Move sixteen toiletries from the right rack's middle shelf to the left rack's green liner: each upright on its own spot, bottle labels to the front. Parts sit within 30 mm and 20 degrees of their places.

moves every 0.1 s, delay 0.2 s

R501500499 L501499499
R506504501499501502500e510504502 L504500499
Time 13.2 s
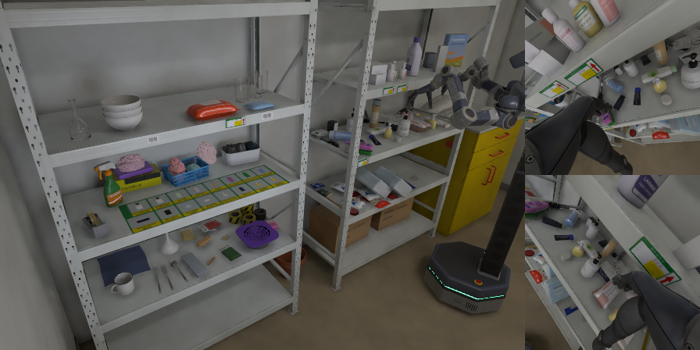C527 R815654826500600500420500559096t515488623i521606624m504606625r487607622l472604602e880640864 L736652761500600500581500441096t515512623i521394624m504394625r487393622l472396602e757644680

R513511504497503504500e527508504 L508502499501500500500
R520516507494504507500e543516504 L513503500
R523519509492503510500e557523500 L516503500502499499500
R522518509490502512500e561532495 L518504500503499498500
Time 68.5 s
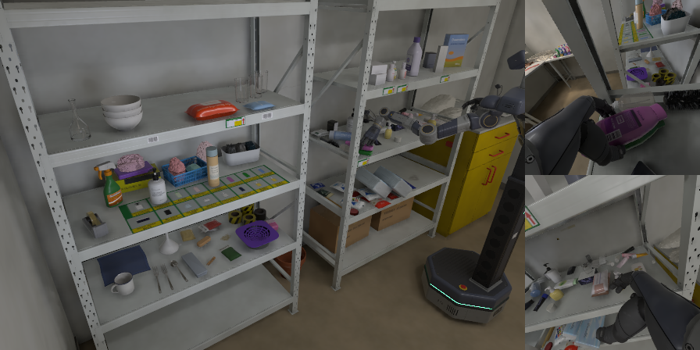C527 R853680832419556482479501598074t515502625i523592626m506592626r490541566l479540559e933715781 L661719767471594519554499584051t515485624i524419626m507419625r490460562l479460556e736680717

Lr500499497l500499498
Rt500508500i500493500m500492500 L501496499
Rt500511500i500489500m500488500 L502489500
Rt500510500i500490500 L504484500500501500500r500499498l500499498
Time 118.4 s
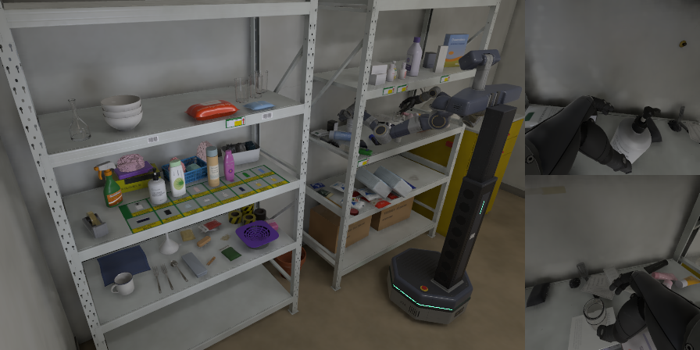C527 R766696887436577497496500600066t515506624i524588625m506587625r490540566l478539560e856693819 L657702851553564556572501431094t515508624i524399626m506399625r490460566l479461560e679686733

R488515496 L513511509
R485519497e492506499 L515515512
R485518498e492505499 L514516512
R487516498e491505499 L513513511
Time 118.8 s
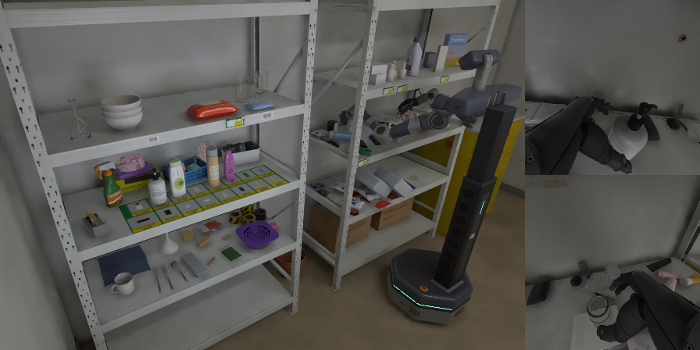C527 R762701887436577497496500600066t515506624i524588625m506587625r490540566l478539560e854695818 L661706854553564555572499431094t515508624i524399626m506399625r490460566l479461560e680687734

R489513497e492505500 L510510508
R492509498e494503500 L508508505
R494506498e495502500 L506505504
R497503498501500500500e497501500 L503502501
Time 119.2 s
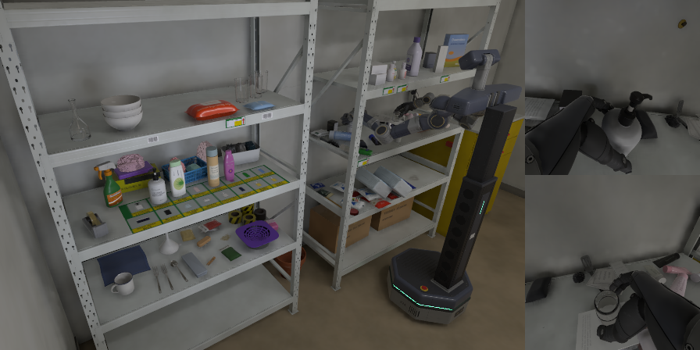C527 R756708886436577497496500600066t515506624i524588625m506587625r490540566l478539560e851697818 L665712859553564555572499431094t515508624i524399626m506399625r490460566l479461560e683689738

L501500499
hold
Rt500505500i500495500m500496500 Lt500495500i500504500m500504500
Rm500495500 Li500505500m500505500
Rt500505500i500495500m500495500 Lt500495500m500505500
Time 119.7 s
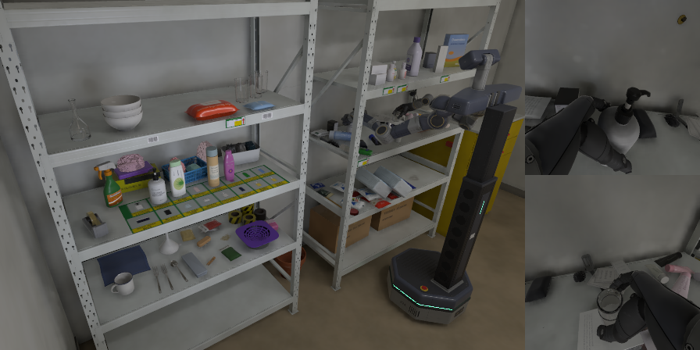C527 R755709886436577498496499600066t515506624i524588625m506587625r490540566l478539560e850698817 L666713860553564555572499431094t515508624i524399626m506399625r490460566l479461560e684689739

Rt500505500i500495500m500495500 Lt500495500i500504500m500505500
Ri500495500m500495500 Lt500495500i500504500m500505500
Rt500504500i500495500m500495500 Lt500495500i500504500m500505500
Rt500504500i500495500m500495500 Lt500495500i500504500m500505500
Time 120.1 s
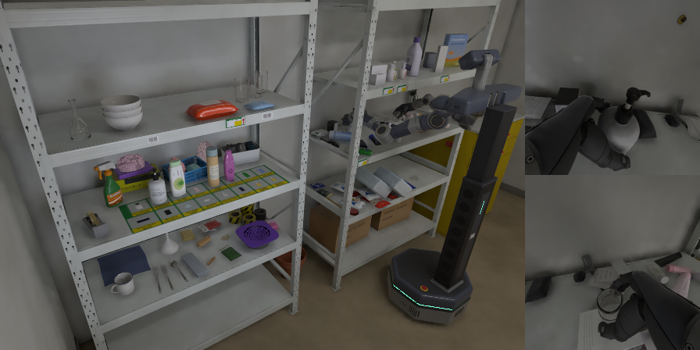C527 R755709886436577498496499600055t515511624i524582625m506582625r490540566l478539560e850698817 L666713860553564555572499431082t515502624i524404626m506405625r490460566l479461560e684689739

Rt500504500i500495500m500495500 Lt500495500i500504500m501500500
Rt500499500i500495500m500500499 Lt500494500i500502500m500503500
Ri500495500 Lt501481500i500508501m500509500r500500498l500499498
Rt500507499i500498500m500496499 Lt502468497i499515500m499516498r500500497l501500497
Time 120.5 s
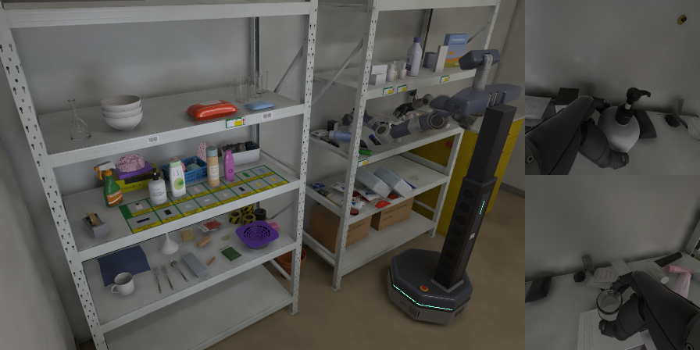C527 R755709886436577498496499600047t515514625i524575625m506577626r490540566l478539560e850698817 L666713860553564555572499431074t515497624i524408625m506408625r490460566l479461560e684689739

Rt501522496i499493498m500489498r500501498l501501498 Lt502464495i499518500m500518497l501499497
Rt502534492i498487497m500484496r500500497 Lt502464495i499519500m500519497r500500497l501499497
Rt503535491i498484496m500483495l501501497 Li499518499r500500497
Rt503535490i498483496m499482494r500500497 Ll500500498
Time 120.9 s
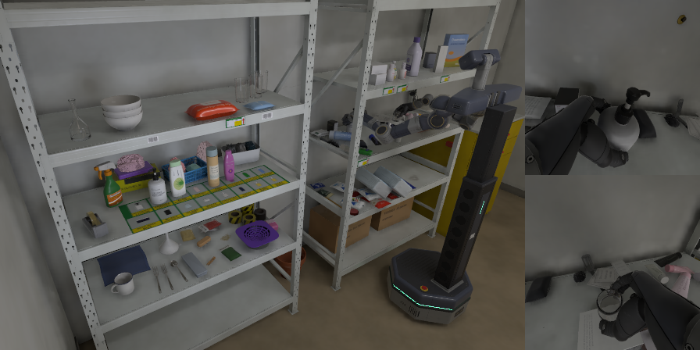C527 R755709886436577498496499600044t515516624i524573625m506576625r490540565l479539558e850698817 L666713860553564555572499431070t515495625i524409626m506409625r490460563l479460557e684689739

Rm499481494r500500497l501500498 Lt502464494r500500497l500500498
Rr500500497l500500498
Rr500500497l500500498 Lr500499497l500499498
hold
Rt502534490r500501497l500501498 L501497498
R500495499 L501492498r500499498l500499498
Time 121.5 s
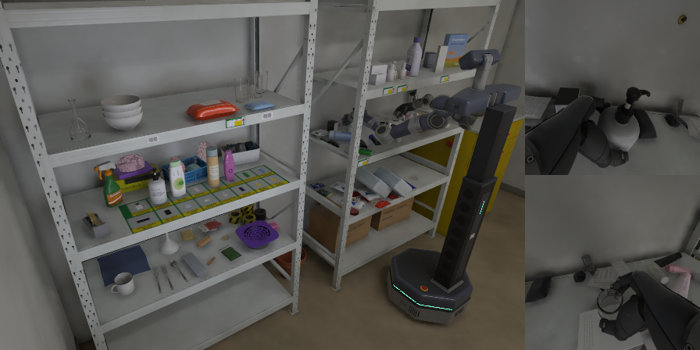C527 R755709886436577498496499600042t516517624i524573625m506576625r490540560l479540554e850698817 L666713860553564555572499431070t516494625i524409625m506409625r490459558l478459553e684689739

R501491498 L501486497
R501486497r500501498l500501498 L502478494
R502484494500499500500 L504474488501500500500
R504484487500496500500 L506474478502501500500
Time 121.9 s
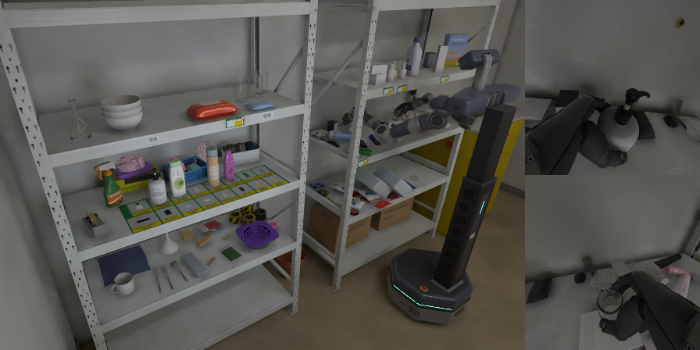C527 R755707886436577498496500600042t515517624i523573625m506576625r490541557l478541552e850697818 L667710860553565555572499431070t514495625i524410625m506409625r490458556l478458551e683688739

R507487481500494501500r500502499 L508479468502501500500e492507473
R508491476500494501500 L511483460503501499500e494513466
R509494471500494500500 L513485456504502499500t505464494r499499500e498517463
R510495467500494500500e513505490 L515488453504503499500e503519463
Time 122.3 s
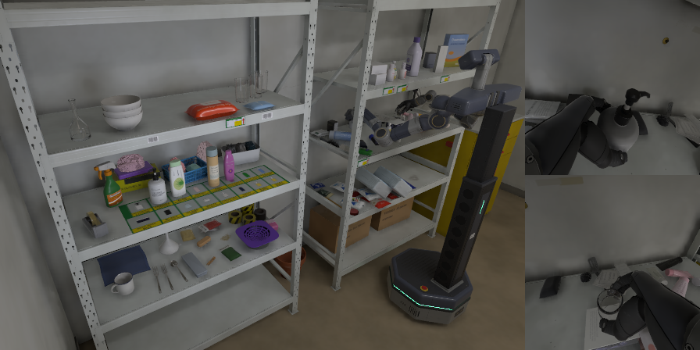C527 R757701881436576494490500599042t515517624i523573625m506576625r490543556l478542551e852696818 L669701849553563556572501431070t514495625i524410625m506409625r490458556l478458551e680690730

R511497465499494500500e514507487 L516490452503503499500e507520463
R511498463499493500500e512509486 L517492452503503499500e511520464
R511498462500493500500e511509485 L517493452503502499500e515520465
R510497462500493500500e511508485 L518494452502502499500t506464494m499519497e519520466
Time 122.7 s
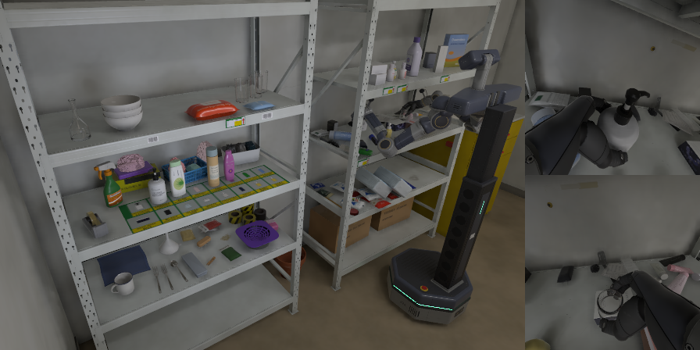C527 R761699866437576488481500598042t515517624i523573625m506576625r490543555l478542551e858699812 L675696829556560558570504429070t514495624i524410625m506409625r490457556l478458551e681699712

R509496462500492500500e510507485 L519495452502502499500e522518468
R509496462499491500500e509507486 L519495453e523517470
R510496463500491500500e509506486 L519495453499501500500e524515473
R511494463500490500500e509504487 L519492453497500500500e521510476
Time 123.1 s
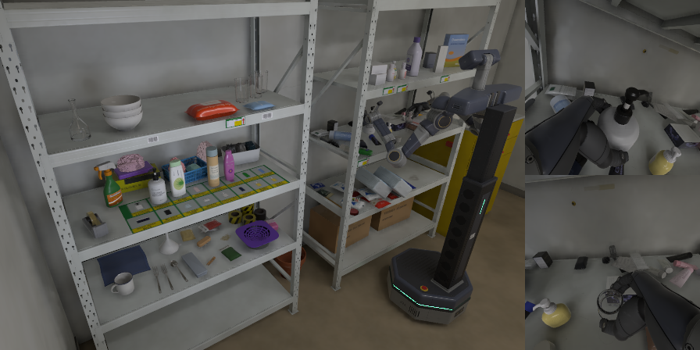C527 R765698849438576481470499595042t515517624i523573625m506576625r490543555l478542551e863703805 L683694808557557559569505428070t516495624i524410625m505410625r490457556l478458551e690708696

R511493464500489500500e509502489 L518487454496498501500e516505478
R511492465500489500500e509500491 L517482455495498501500e507498479
R511491466500490499500 L515479457494498501500t503464495i499518500e499492480
R511492470500493499500 L513478460495499500500e497491482
